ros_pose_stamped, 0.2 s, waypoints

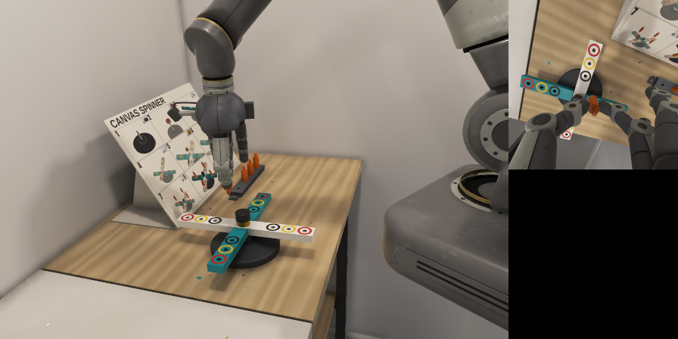R 528 174 164, 5 -3 -100, 77 -64 6, 13, tips 0 -18 175, 30 94 177, 0 18 178, -30 94 176. Base. Camera -157 606 508, 74 -55 -39, -61 -79 -6
pose: {position: {x: 0.5282, y: 0.1740, z: 0.1636}, orientation: {x: 0.906, y: 0.423, z: 0.015, w: 0.024}}
gripper: {position: 0.0128}
thumb: {thumb_x: 0.0000, thumb_y: -0.0184, thumb_z: 0.1754}
index: {index_x: 0.0303, index_y: 0.0943, index_z: 0.1767}
middle: {middle_x: 0.0000, middle_y: 0.0177, middle_z: 0.1776}
ring: {ring_x: -0.0303, ring_y: 0.0939, ring_z: 0.1760}
base: {forward: 0.0000, left: 0.0000, turn_left: 0.000}

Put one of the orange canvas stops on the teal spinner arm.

pose: {position: {x: 0.4848, y: 0.2092, z: 0.1575}, orientation: {x: 0.850, y: 0.526, z: 0.016, w: 0.018}}
gripper: {position: 0.0000}
thumb: {thumb_x: 0.0000, thumb_y: -0.0055, thumb_z: 0.1701}
index: {index_x: 0.0303, index_y: 0.0941, index_z: 0.1768}
middle: {middle_x: 0.0000, middle_y: -0.0043, middle_z: 0.1687}
ring: {ring_x: -0.0303, ring_y: 0.0940, ring_z: 0.1759}
